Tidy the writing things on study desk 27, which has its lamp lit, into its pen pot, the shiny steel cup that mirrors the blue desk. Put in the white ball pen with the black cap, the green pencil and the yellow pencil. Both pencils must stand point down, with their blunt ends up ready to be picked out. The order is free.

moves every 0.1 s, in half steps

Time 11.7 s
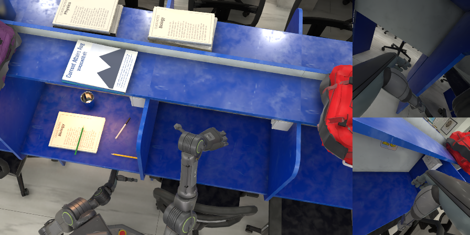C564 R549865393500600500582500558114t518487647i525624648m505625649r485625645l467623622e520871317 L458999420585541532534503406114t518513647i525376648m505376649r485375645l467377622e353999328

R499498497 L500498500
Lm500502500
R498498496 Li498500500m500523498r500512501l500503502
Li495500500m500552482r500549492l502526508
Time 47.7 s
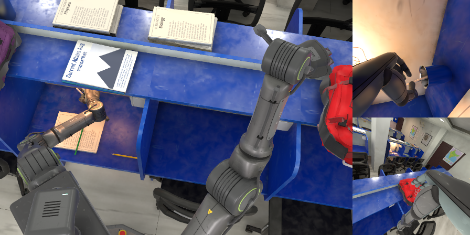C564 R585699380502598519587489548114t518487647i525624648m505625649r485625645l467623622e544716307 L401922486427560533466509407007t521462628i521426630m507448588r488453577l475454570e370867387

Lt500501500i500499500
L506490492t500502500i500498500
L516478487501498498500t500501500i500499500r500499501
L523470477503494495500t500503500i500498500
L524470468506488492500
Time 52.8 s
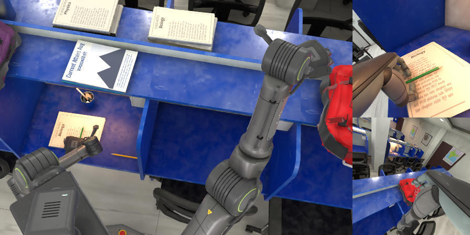C564 R585699380502598519587489548114t518487647i525624648m505625649r485625645l467623622e544716307 L396948425498597523598506483012t521465628i521423630m507448588r488452579l475454571e363876352

L499510497
L499496497
hold
hold
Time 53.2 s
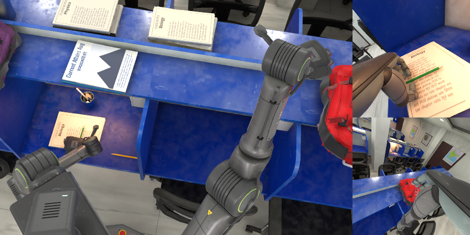C564 R585699380502598519587489548114t518487647i525624648m505625649r485625645l467623622e544716307 L397948425499597523598505483011t521465628i521423630m507448588r488452579l475454571e363876352

Lt499500501
Lt499500501
L499498497
hold
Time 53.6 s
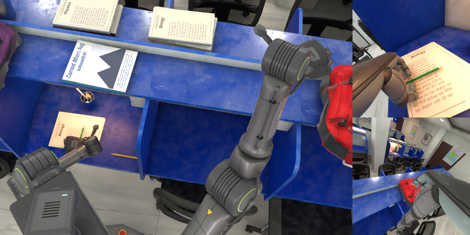C564 R585699380502598519587489548114t518487647i525624648m505625649r485625645l467623622e544716307 L396947425498597523598506483011t520465628i521423630m507448588r488452579l475454571e363876352

hold
Li500501500
Lt500497500i500504500
Lt500496500i500505500
Li500505500
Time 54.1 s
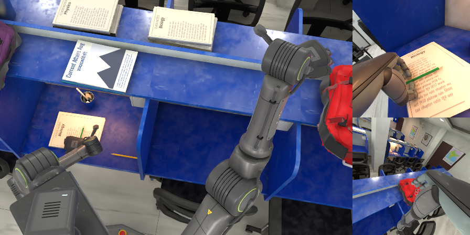C564 R585699380502598519587489548114t518487647i525624648m505625649r485625645l467623622e544716307 L396947425498597523598506483007t521462628i521427630m507448588r488452579l475454571e363876352

Lt500497500i501506500
Li501506500
Lt500498500i501506500
Lt500497500i500506500
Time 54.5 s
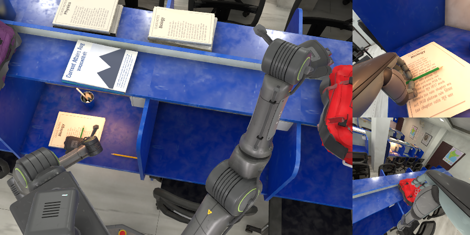C564 R585699380502598519587489548114t518487647i525624648m505625649r485625645l467623622e544716307 L396947425498597523598506483001t521460628i522434630m507448588r488452579l475454571e363876352

Lt500496500i500506500
Lt500496499i500504499
Lt500495499
Lt500499499i501503498
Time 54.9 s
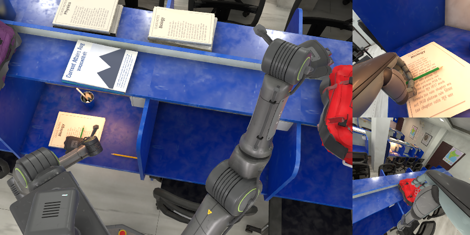C564 R585699380502598519587489548114t518487647i525624648m505625649r485625645l467623622e544716307 L396947425498597523598506483000t521456628i522437630m507448588r488452579l475454571e363876352

Lt500497498i501505497m500500497r500500497l500499498
Li501506497m500500496r500500496l501500497
Lt501496498l501499497
Lt500497499i500503499m500500496r500500497l501499497
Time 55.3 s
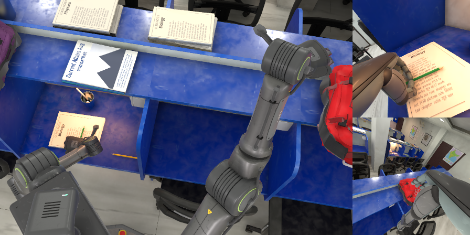C564 R585699380502598519587489548114t518487647i525624648m505625649r485625645l467623622e544716307 L396948425498597523598506483000t521457628i522438630m508448584r489452575l475453568e363876352

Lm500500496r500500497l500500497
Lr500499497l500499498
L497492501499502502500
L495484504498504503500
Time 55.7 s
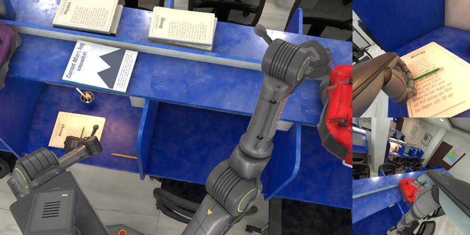C564 R585699380502598519587489548114t518487647i525624648m505625649r485625645l467623622e544716307 L396947425498597523598506483000t520457628i522438631m508448580r489451572l475452565e363876352

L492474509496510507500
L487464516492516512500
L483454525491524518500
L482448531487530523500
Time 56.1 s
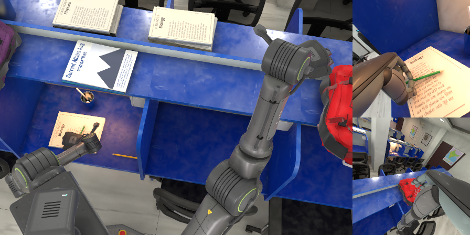C564 R585699380502598519587489548114t518487647i525624648m505625649r485625645l467623622e544716307 L394942428493598519596512473000t520457628i522438631m508448580r489451572l475452565e361875355

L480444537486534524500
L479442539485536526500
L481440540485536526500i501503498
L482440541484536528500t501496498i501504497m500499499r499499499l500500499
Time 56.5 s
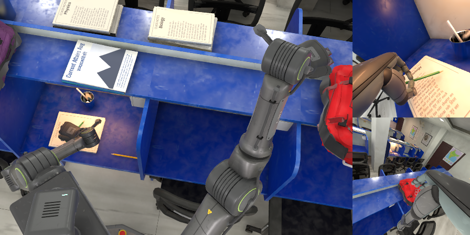C564 R585699380502598519587489548114t518487647i525624648m505625649r485625645l467623622e544716307 L390932434482598513586522453000t520457628i523438630m508448580r489451572l475452565e357872360

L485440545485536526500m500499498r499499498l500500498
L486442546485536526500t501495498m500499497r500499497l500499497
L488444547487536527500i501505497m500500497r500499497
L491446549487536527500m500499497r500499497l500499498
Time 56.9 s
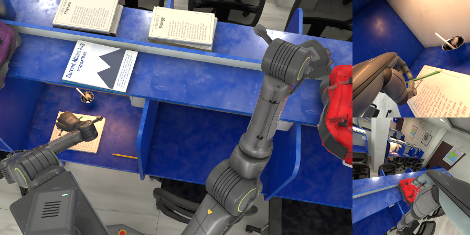C564 R585699380502598519587489548114t518487647i525624648m505625649r485625645l467623622e544716307 L388923442470595509571528435000t520457628i523438630m508447577r488450568l474451562e354868367

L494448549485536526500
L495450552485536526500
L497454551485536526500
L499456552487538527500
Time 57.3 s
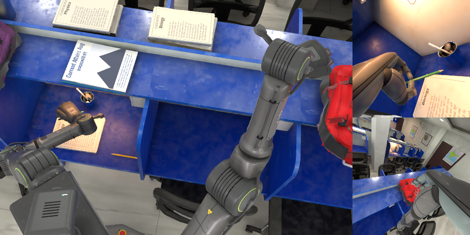C564 R585699380502598519587489548114t518487647i525624648m505625649r485625645l467623622e544716307 L386916450458590508551531420000t520457628i523438630m508446576r488450567l474450561e352864374

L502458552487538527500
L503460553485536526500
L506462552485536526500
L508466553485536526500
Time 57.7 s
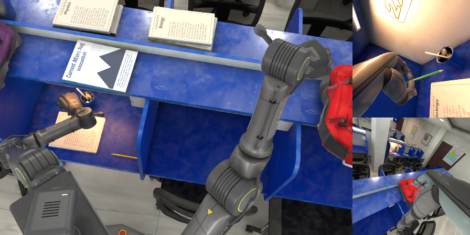C564 R585699380502598520587489548114t518487647i525624648m505625649r485625645l467623622e544716307 L387909460447584510529530409000t520457628i523438630m508446576r488450567l474450561e351860381

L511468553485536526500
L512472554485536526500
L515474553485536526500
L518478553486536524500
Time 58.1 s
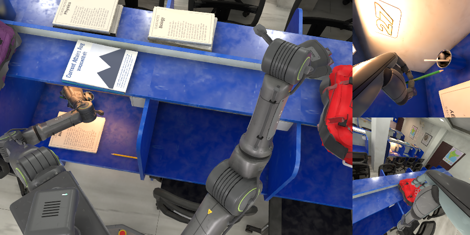C564 R585699380502598519587489548114t518487647i525624648m505625649r485625645l467623622e544716307 L388905469437576515505523403000t520457628i523438630m508446576r488450567l474450561e352857387

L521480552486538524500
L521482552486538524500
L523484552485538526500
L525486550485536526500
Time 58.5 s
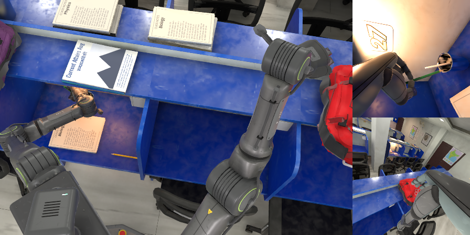C564 R585699380502598519587489548114t518487647i525624648m505625649r485625645l467623622e544716306 L391902478430568522482514403000t520457628i523438630m508446576r488450567l474450561e353855391

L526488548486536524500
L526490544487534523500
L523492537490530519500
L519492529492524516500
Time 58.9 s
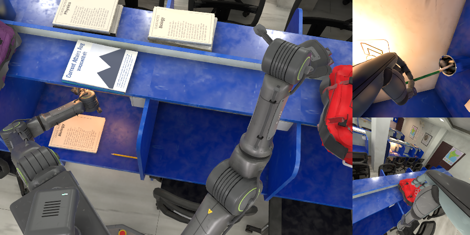C564 R585699380502598519587489548114t518487647i525624648m505625649r485625645l467623622e544716306 L395901486426560531464503407000t520457628i523438630m508446576r488450567l474450561e356854395

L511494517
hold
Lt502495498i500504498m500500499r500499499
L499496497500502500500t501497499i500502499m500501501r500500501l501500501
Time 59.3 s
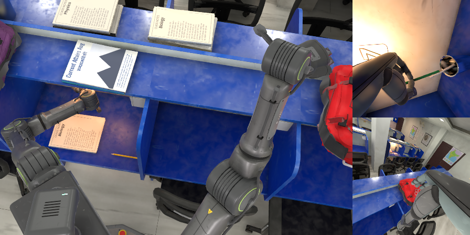C564 R585699380502598519587489548114t518487647i525624648m505625649r485625645l467623622e544716306 L396900488426559533460500409000t521457628i522438630m508446575r488449567l474450561e357854396

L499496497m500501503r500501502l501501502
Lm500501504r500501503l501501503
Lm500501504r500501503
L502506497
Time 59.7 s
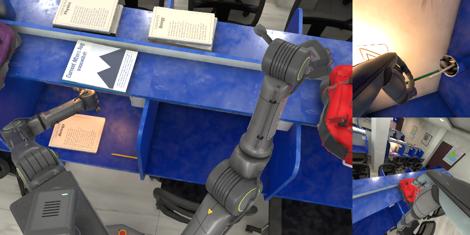C564 R585699380502598519587489548114t518487647i525624648m505625649r485625645l467623622e544716306 L397900488426559533459500409000t521457628i522438630m508448580r488451571l475451564e356854396

L505520496502500501500
L509538494
L513554492502500504500
L514562490504500505500
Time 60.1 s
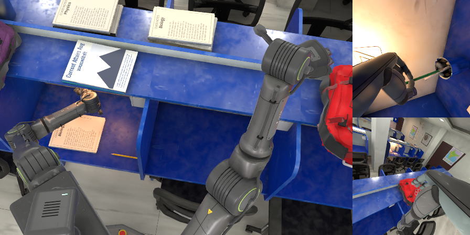C564 R585699380502598519587489548114t518487647i525624648m505625649r485625645l467623622e544716306 L398907488425558533459500409000t521457628i522438630m508448580r488451571l475451564e360858394

L514566490504500505500
L511560491504500505500
L510554492
L507544493
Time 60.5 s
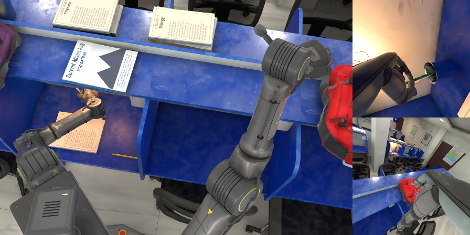C564 R585699380502598519587489548114t518487647i525624648m505625649r485625645l467623622e544716306 L400917487424555534460501409000t521457628i522438630m508448580r488451571l475451564e367865389

L507540493502500501500
L504530493
L506524494r500500501l501501501
L502516497t500499499i500501499l500500501
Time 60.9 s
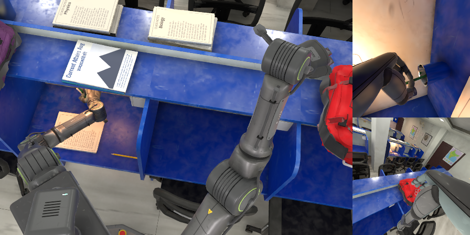C564 R585699380502598519587489548114t518487647i525624648m505625649r485625645l467623622e544716307 L401922486423554534460501409000t521457628i522438630m508448580r488451572l475452565e370868387

Lt500501500i500499500r500500499l500499500
Lr500500499l500499499
L501498496500500500500t500501500i500499500
Lt500502500i499496500m500500502r500501502l500501501
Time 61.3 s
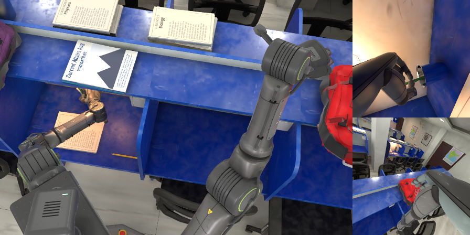C564 R585699380502598519587489548114t518487647i525624648m505625649r485625645l467623622e544716307 L401923486423554534460501409000t521458628i522437630m508448580r489451571l474451564e371868387

Lt500505500i499492500m500500503r500502503l501502503
Lt500507500i499490500m500499504r500502504l500502504
Lt500504500m500499504r500501503l500501505
Lt500501500r500500502l500500502
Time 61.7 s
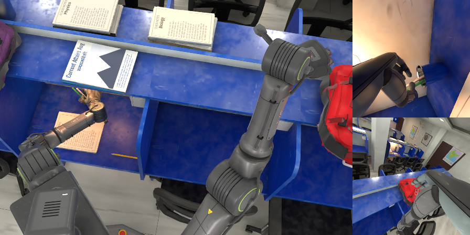C564 R585699380502598519587489548114t518487647i525624648m505625649r485625645l467623622e544716307 L401923486423554534460501409009t521463628i521427630m508447585r489453575l474453569e371868387

Lt500498500m499500502r500500502l501500502
Li500500499m499500502r500500502
hold
Lm500501502r499499502
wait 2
L513484492500502500500t500503500i499498500
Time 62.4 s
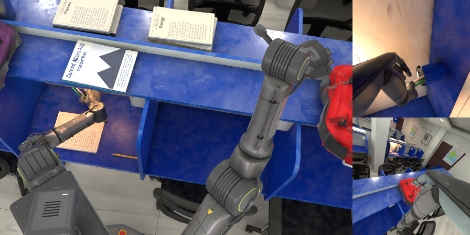C564 R585699380502598519587489548114t518487647i525624648m505625649r485625645l467623622e544716307 L401923486423554534460501409006t521462628i521426629m507448588r488452579l475453571e371868387

L527474482497504501500
L539468471494512501500t500503500i499497500
L545472461490518501500
L544484455486528500500i500499500
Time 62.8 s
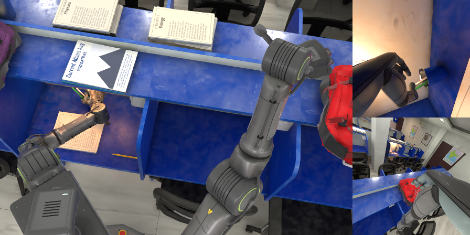C564 R586699380502598519587489548114t518487647i525624648m505625649r485625645l467623622e544716307 L407919482426555538453497412011t521465628i521423630m507448589r488452579l475453571e370869385

L540498450481534499500
L534508448478540500500
L533512447478542500500
L534514446478544500500
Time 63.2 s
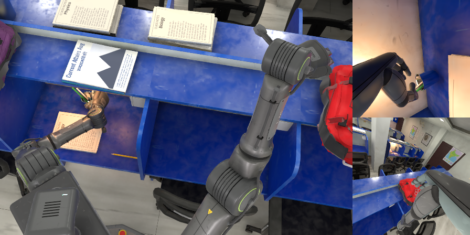C564 R585699380502598519587489548114t518487647i525624648m505625649r485625645l467623622e544716307 L414921474435560546435488425011t521465628i521423630m507448589r488452579l475453571e365869381

L534514446477544499500
L535514444477544499500
L534514446476544501500
L535514447476544501500
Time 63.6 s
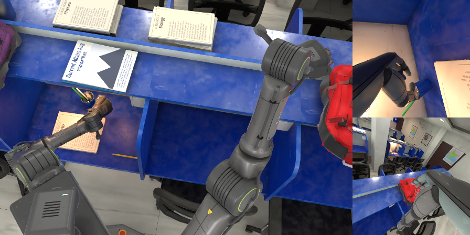C564 R585699380502598519587489548114t518487647i525624648m505625649r485625645l467623622e544716307 L420924466446566553419479445011t521465628i521423630m507448589r488452579l475453571e359867377

L534514446476544501500
L534514446475544498500
L535514444475544498500
L535514444475544498500
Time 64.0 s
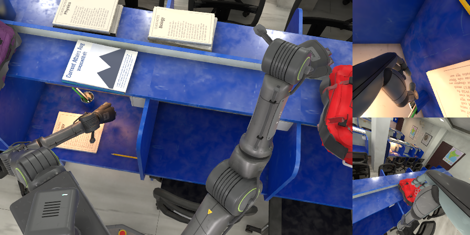C564 R585699380502598519587489548114t518487647i525624648m505625649r485625645l467623622e544716307 L427927457460573555409473470011t521465628i521423630m507448589r488452579l475453571e355865376

L536514445475544498500
L535514447475544498500
L535514447474544500500
L534514446476544501500
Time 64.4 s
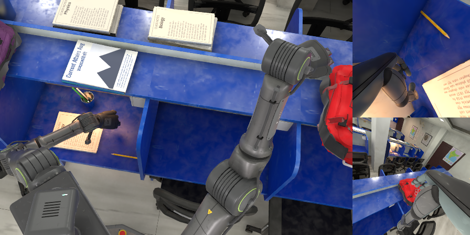C564 R585699380502598519587489548114t518487647i525624648m505625649r485625645l467623622e544716307 L433930449473580553405470497011t521465628i521423630m507448589r488452579l475453571e353864376

L535514447476544501500
L535516447476544501500
L534516448474544500500
L534516448474544500500
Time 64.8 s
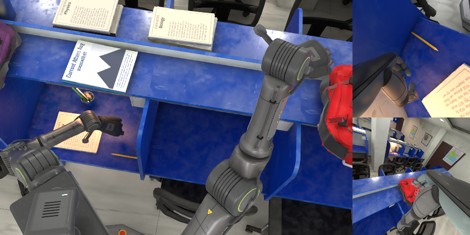C564 R585699380502598519587489548114t518487647i525624648m505625649r485625645l467623622e544716307 L439933440485587548407471524011t521465628i521423630m507448589r488452579l475453571e355865378

L533516447474542500500
L534514448474542500500
L533516450474542500500
L533516450474544500500
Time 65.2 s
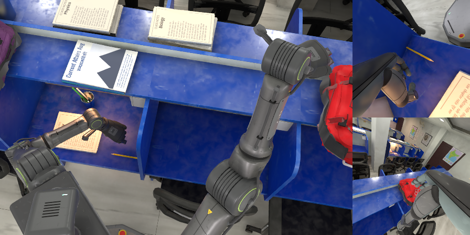C564 R585699380502598519587489548114t518487647i525624648m505625649r485625645l467623622e544716307 L445936432495592538416476549011t521465628i521423630m507448589r488452579l475453571e359866380

L532518452476544501500
L532516452476544501500
L532516452476544501500
L532518452474544500500
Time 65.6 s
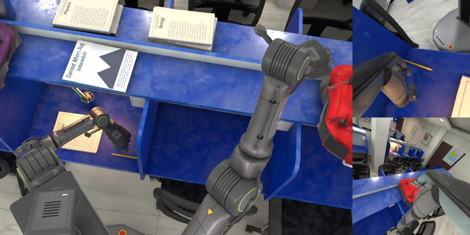C564 R585699380502598519587489548114t518487647i525624648m505625649r485625645l467623622e544716307 L451939424503596526431483571011t521465628i521423630m507448589r488452579l475453571e367869382

L531518453474544500500
L530520455476544501500
L529518457476544501500
L528518458476542501500
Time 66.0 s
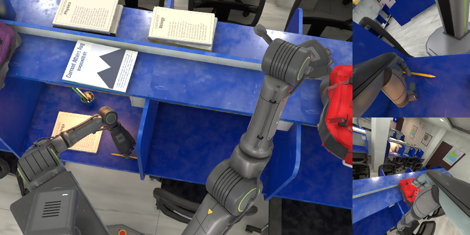C564 R585699380502598519587489548114t518487647i525624648m505625649r485625645l467623622e544716307 L456943416508599511451494587011t521465628i521423630m507448589r488452579l475453571e378872383

L527518460477540502500
L522516464480536501500
L520512470483530501500
L512506479
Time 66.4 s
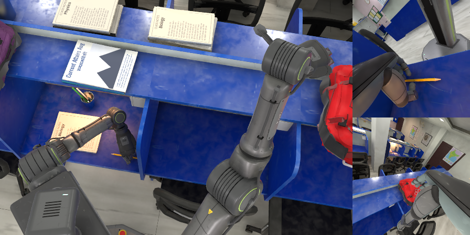C564 R586699380502598519587489548114t518487647i525624648m505625649r485625645l467623622e544716307 L460946410509600499469504595011t521465628i521423630m507448589r488452579l475453571e389875385

hold
hold
hold
hold
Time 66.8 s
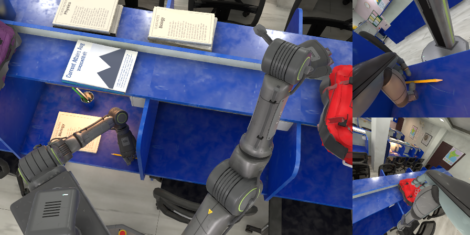C564 R585699380502598519587489548114t518487647i525624648m505625649r485625645l467623622e544716307 L460946409509600497471505596011t521465628i521423630m507448589r488452579l475453571e391875385

hold
L500500500
L498506499
L498510499
L497512498
